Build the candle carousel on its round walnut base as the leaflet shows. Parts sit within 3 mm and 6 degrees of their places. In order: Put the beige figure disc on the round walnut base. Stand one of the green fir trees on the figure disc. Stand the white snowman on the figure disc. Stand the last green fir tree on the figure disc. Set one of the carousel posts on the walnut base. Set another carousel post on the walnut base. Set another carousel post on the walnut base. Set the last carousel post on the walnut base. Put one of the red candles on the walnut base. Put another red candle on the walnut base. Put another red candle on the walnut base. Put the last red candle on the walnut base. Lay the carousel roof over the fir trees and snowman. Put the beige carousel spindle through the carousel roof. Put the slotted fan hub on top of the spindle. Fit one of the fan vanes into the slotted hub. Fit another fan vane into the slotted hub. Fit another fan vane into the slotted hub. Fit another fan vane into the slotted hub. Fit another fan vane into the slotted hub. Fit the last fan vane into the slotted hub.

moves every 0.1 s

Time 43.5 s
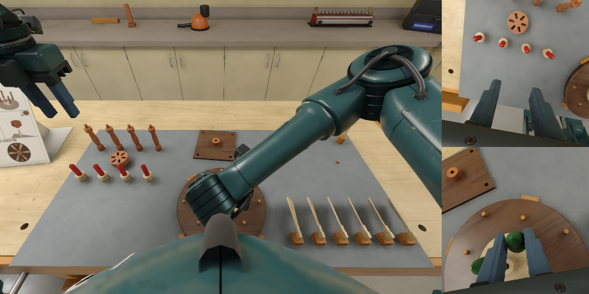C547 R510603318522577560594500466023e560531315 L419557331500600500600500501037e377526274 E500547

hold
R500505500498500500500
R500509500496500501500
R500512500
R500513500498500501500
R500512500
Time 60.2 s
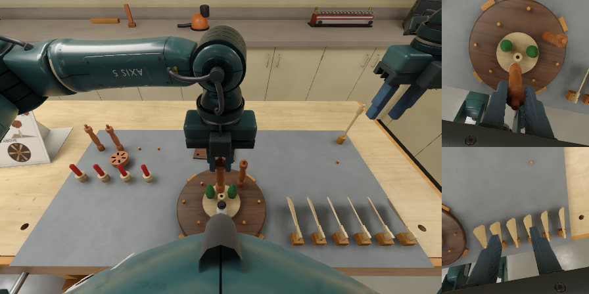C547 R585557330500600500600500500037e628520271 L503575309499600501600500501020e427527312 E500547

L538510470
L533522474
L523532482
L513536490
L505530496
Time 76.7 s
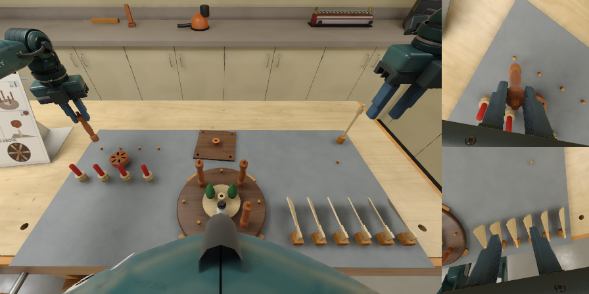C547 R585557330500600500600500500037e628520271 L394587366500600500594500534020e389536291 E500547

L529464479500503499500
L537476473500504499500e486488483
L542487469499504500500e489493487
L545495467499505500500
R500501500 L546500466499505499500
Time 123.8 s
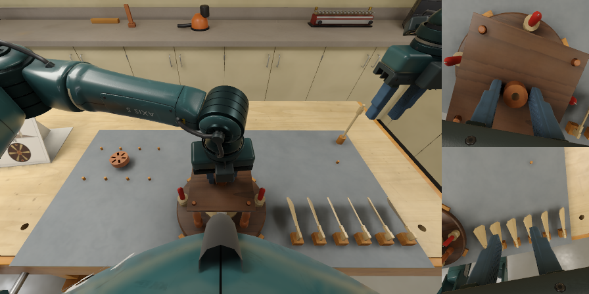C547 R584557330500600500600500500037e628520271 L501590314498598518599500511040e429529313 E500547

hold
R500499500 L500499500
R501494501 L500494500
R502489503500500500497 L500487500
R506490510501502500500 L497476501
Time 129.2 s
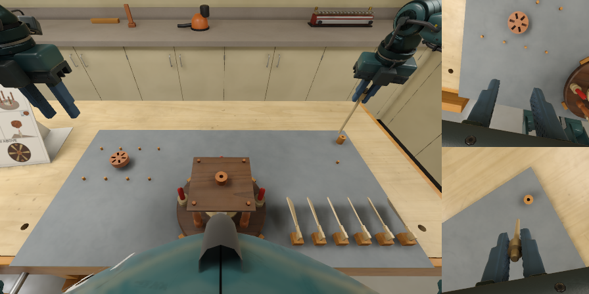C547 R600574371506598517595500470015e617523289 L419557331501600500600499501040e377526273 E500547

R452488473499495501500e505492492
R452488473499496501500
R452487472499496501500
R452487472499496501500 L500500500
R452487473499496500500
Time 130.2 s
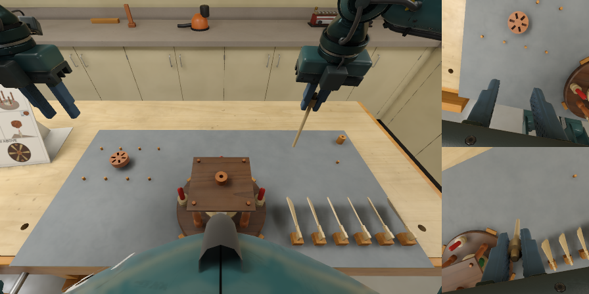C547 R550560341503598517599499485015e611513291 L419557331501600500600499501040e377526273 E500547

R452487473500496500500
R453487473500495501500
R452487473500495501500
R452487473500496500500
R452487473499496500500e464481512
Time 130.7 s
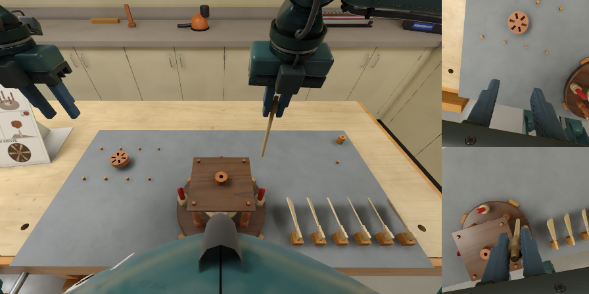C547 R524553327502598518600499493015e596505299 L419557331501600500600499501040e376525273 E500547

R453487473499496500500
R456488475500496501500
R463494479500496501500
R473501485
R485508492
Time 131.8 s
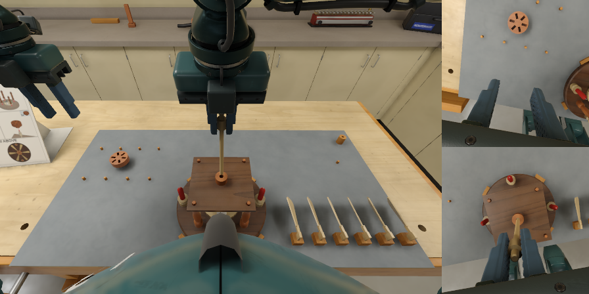C547 R502552314501598517600499500015e577499304 L419557331501600500600499501040e377525273 E500547

R500504500
R500509499
R500514500
R500518500
R500525500e500508504
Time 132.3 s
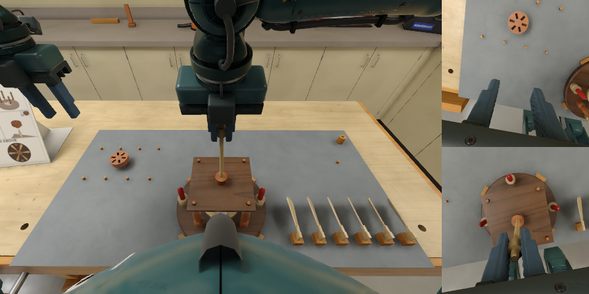C547 R502558313501598517600499500015e577502306 L419557331501600500600499501040e377525273 E500547

R500530500e500510505
R500532500e499512506
R500531500
R500527500
R500522500
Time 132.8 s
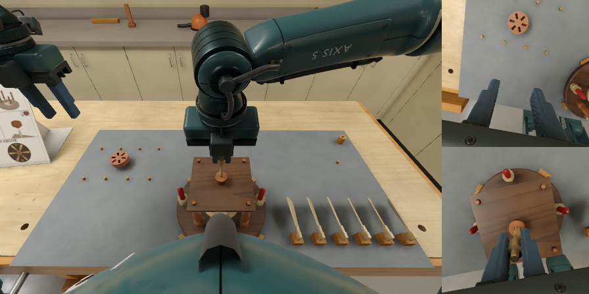C547 R502574314501598517600499500015e576508308 L419557331501600500600499501040e377525273 E500547

R500516500
R500513500
R500512500
R500511500
R500510500
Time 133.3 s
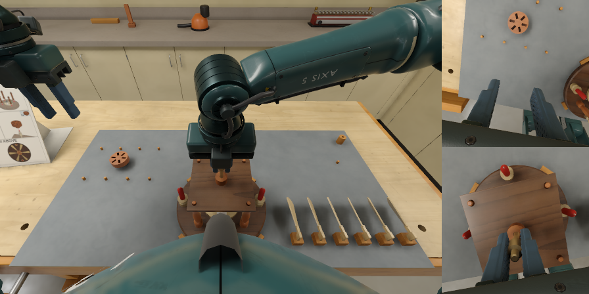C547 R502581314501598518600499500015e575512310 L419557331501600500600499501040e377525273 E500547

R500509500
R500506500
hold
hold
R500500500500500501513
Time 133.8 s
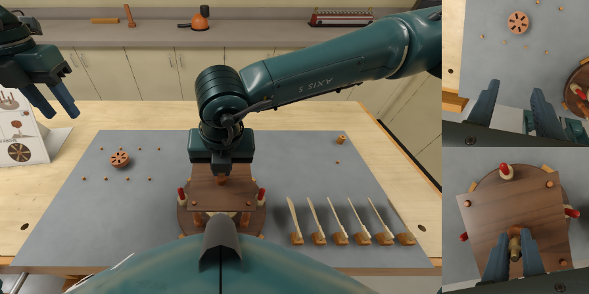C547 R502584314501598518600499500015e575513311 L419557331501600500600499501040e377525273 E500547

hold
hold
hold
hold
hold
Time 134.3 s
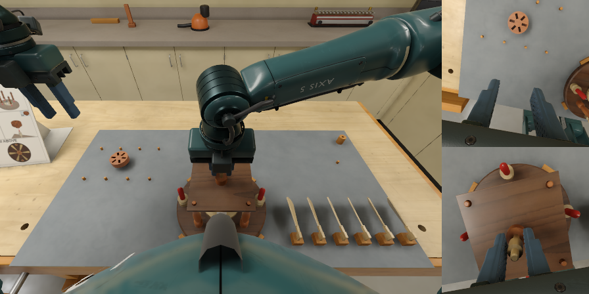C547 R502584314500598518600500500026e575513310 L419557331501600500600499501040e377525273 E500547

hold
hold
R500499500
R500494500 L500496500
R500487500 L500494501500500500536
R501477500 L500499504
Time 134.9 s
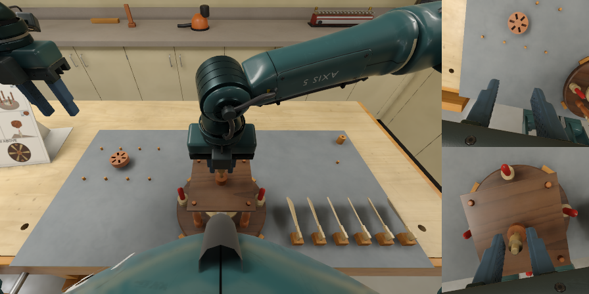C547 R502580314500598518600500500028e576512310 L419556331501600500600499501046e377525274 E500547

R501470500 L499509507
R503467501 L498524512
R509468502499500499500e510484491 L498538515
R523475505498500499500e523490489 L498547517
R536484507498500500500e537498486 L498550518
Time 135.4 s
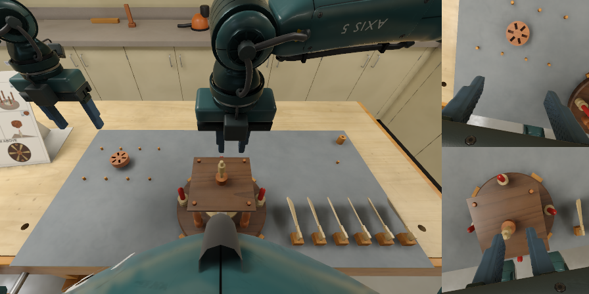C547 R509564315500599516600500501028e582505306 L418573338501600500600499501076e378529276 E500547

R546490509497500500500e545505483 L499551519
R551492510497500500500e547508479 L499552519
R552492510497500500500e545509476 L497552520
R551492510497500500500 L497551519
R552492510497500499500 L498548517
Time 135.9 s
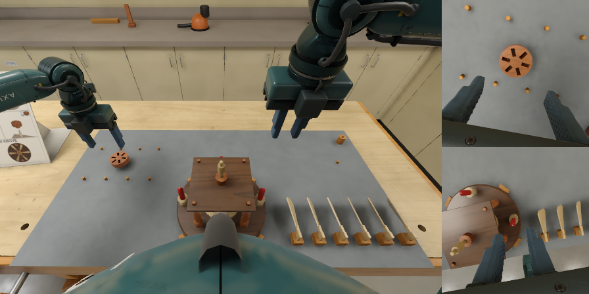C547 R535560320499599511600501501028e606509294 L416601348500600499600500501076e381538282 E500547

R552492511496500499500 L498543514
R552492510496500500500 L499532508
R552492510497501500500 L500520503
R552492510497501499500e522507474 L500509501
R551491510497500499500e517505477
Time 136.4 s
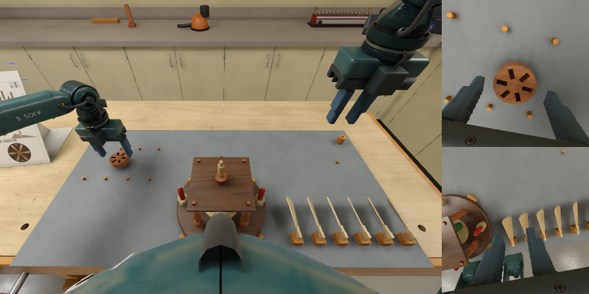C547 R563555326499600504600501500028e621515280 L416613352500600500600500501076e384543285 E500547

R550491510497500499500e514506480
R548493510497500500500e511507484
R540498508498500500500
R529504506499500499500
R516510503499500499500
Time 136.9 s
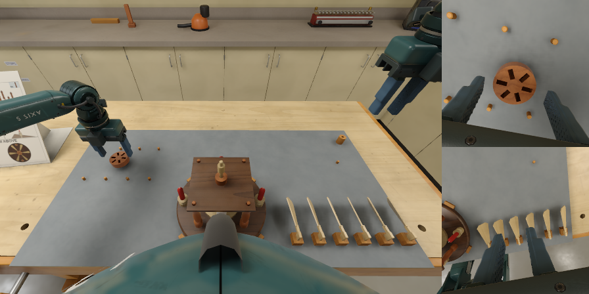C547 R584554330499600500600501501028e627519272 L416613352500600500600500501076e384543285 E500547

R506512501
R501508501
hold
R499500500
hold
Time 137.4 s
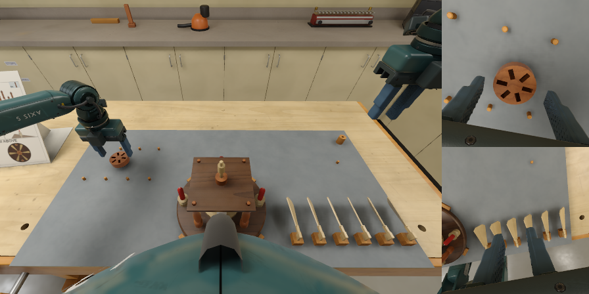C547 R584557330499600500600501501028e628520271 L416613352500600500600500501076e384543285 E500547

hold
R500500500
L500502500
L500505500500501501500
L500510500
L500515500
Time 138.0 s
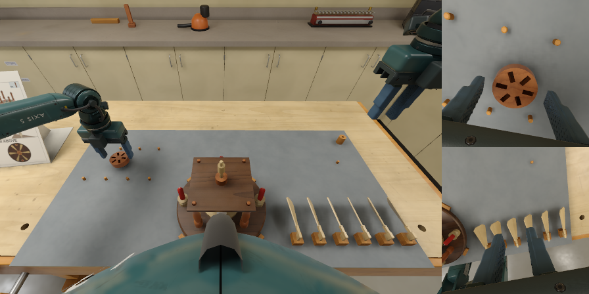C547 R584557330499600500600501501028e628520271 L416616352499600500600501500076e385544286 E500547

L500516499
L500512499
L499507500
hold
hold
L500500500500500500460
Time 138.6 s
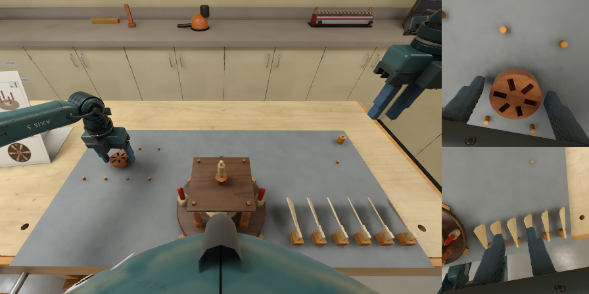C547 R584557330499600500600501501028e628520271 L415620352499600500600501500076e385546286 E500547

L500500500500500500460
L500500500500500500460
L500500500500500500460
L500500500500500500460
L500500500500500500490
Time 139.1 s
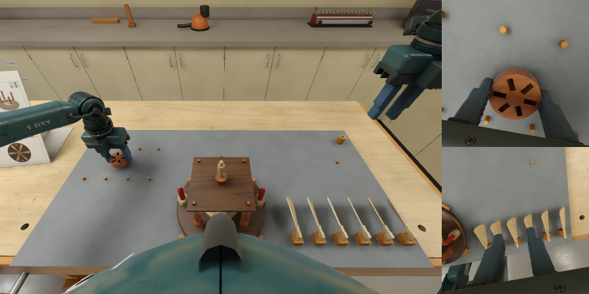C547 R584557330499600500600501501028e628520271 L415620352499600500600501500057e385546286 E500547

L500499500500500500490
L500494500500500500490
L501487500
L504476498e497487499
L510469495
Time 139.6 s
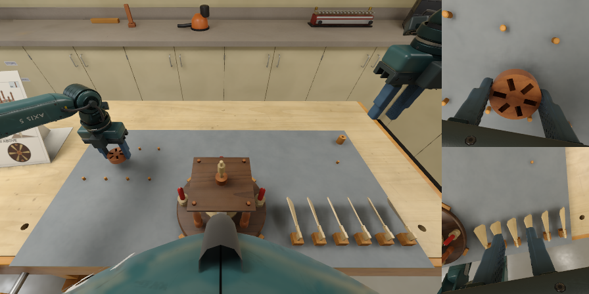C547 R584557330499600500600501501028e628520271 L416615351499600500600501500057e385543285 E500547

L522467490
L533470486500499500500
L540472483
L541473482
L542473481499499499500
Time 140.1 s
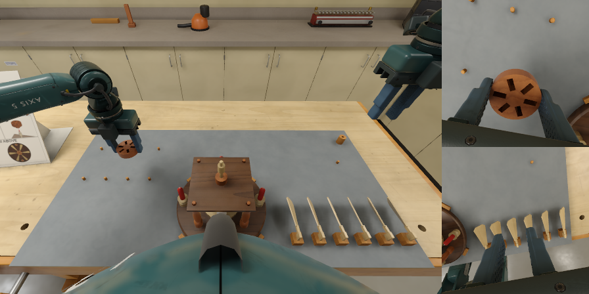C547 R584557330499600500600501501028e628520271 L435597343499600501600501501057e385538287 E500547

L542473481
L542473482500499500500
L542472482500499500500
L542473481
L542473481499499500500e521485518
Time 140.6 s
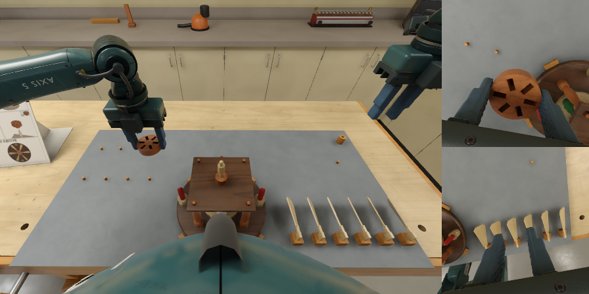C547 R584557330500600500600500501028e628520271 L458583333499600500600501503057e393533295 E500547

L542473482500499500500e523483518
L541473482500499500500e526484518
L541473481e528483517
L541473481
L540475483500499500500
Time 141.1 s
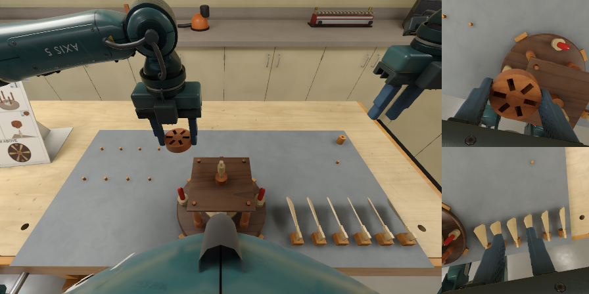C547 R584557330500600500600500501028e628520271 L480568324499600501600501505057e407524304 E500547

L537477484
L529486487
L521495491500499499500
L511504495
L504509498
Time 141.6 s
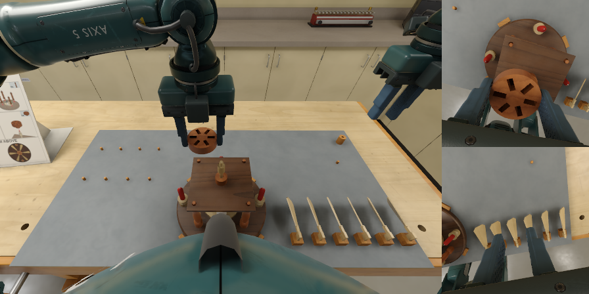C547 R584557330499600500600501501028e628520271 L492565319500600501600500507057e419520309 E500547

L501508500
L500503500
hold
hold
L504500498
L510500495
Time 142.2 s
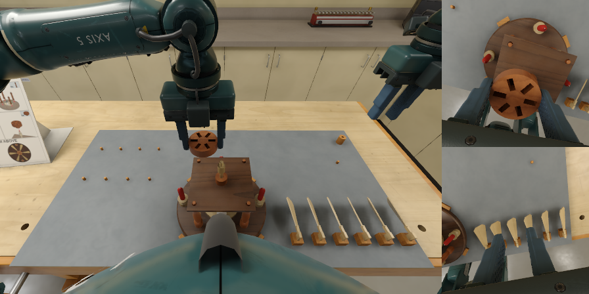C547 R584557330499600500600501501028e628520271 L493566318500600501600500506057e419521309 E500547

L516501492
L520501490
L517503491
L511506494499501499500
L505509497
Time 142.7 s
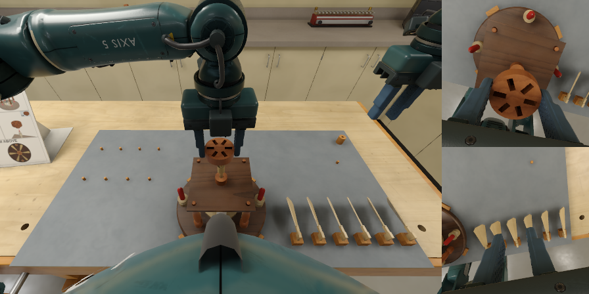C547 R584557330499600500600501501028e628520271 L501568314500600500600500506057e427521311 E500547

L501510499
L500510500
L500509500
L500505500
hold
